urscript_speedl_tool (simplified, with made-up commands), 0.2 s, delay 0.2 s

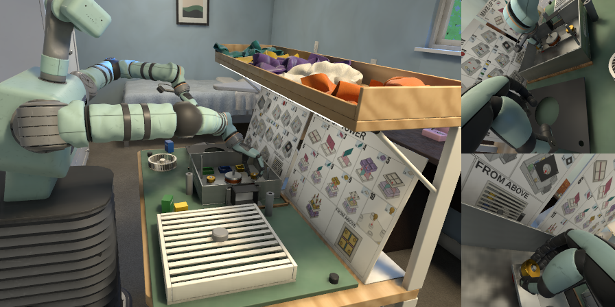R 98 471 1001, 16 98 -10, 84 -19 -51, 24, tips 14 22 104, 18 60 106, 4 57 105. L -146 375 1271, 1 100 0, -82 0 57, 19, tips 14 -17 90, 14 -61 92, 5 -36 62. Base. Camera 521, 2 37 93, 100 -4 0

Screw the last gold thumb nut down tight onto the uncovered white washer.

right: speedl(in_tool([-0.003, -0.004, 0.000, 0.02, 0.37, -1.88]), a=5)
right: rq_move(154)
right: set_thumb([0.000, -0.008, 0.000])
right: set_index([0.000, 0.006, 0.000])
right: set_middle([0.000, 0.005, 0.000])
left: speedl(in_tool([0.000, 0.000, 0.000, 0.00, 0.00, 0.00]), a=5)
left: rq_move(194)
left: set_thumb([0.000, 0.000, 0.000])
left: set_index([0.000, 0.000, 0.000])
left: set_middle([0.000, 0.000, 0.000])
set_base([0.000, 0.000, 0.00])
